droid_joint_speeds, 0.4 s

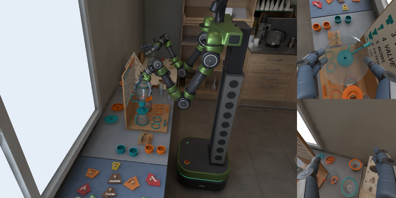R joints 23 22 127 82 -103 71, 597 -220 397, 85 40 -34, 42 -91 0, 126, tips 0 -75 146, 12 74 147, -12 74 147. L joints -3 17 134 -14 -103 147, 527 290 270, 13 48 -87, 96 -27 0, 90, tips 0 51 145, 12 -59 147, -12 -53 147. Torso joints 573. Base. Camera 248 1663 1075, 14 -84 -52, -99 -16 -1

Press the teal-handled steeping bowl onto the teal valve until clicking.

[0.00, 0.00, 0.00, 0.00, 0.00, 0.00, 0.00, 0.000, 0.000, 0.000, 0.000, 0.000, 0.000, 0.000, 0.000, 0.000, -0.01, 0.00, -0.01, -0.02, 0.00, 0.02, 0.40, 0.000, 0.000, 0.000, 0.000, 0.000, 0.000, 0.000, 0.000, 0.000, 0.000, 0.000, 0.000, 0.000]
